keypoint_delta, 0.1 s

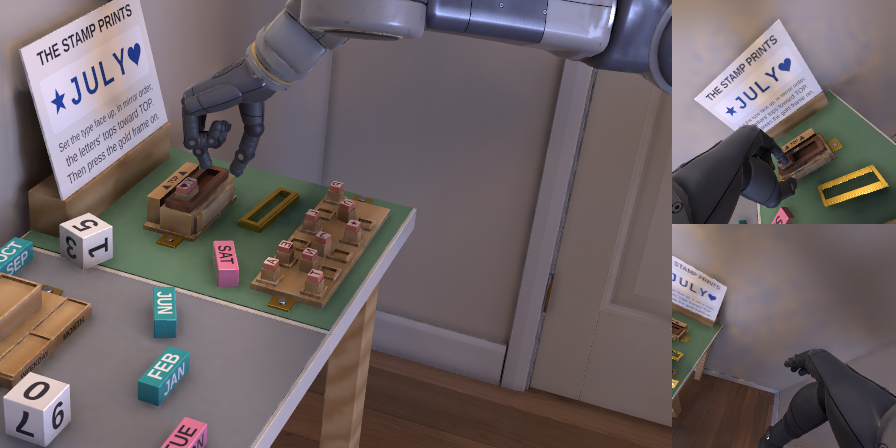R 208 300 1375, 0 100 0, -81 0 59, 96, tips 15 -12 123, 21 106 124, 4 106 125, -13 107 122, -28 104 102. L -80 563 1124, 0 100 1, 95 1 -30, 10, tips 15 -29 124, 15 -65 126, 6 -43 72, -10 -40 65, -22 -40 59. Camera 1451, 4 49 87, 100 -9 0

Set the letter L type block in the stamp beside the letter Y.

R500500500 L544503494499499499500499500t500500500i500500500m500500501r500500500l501501501
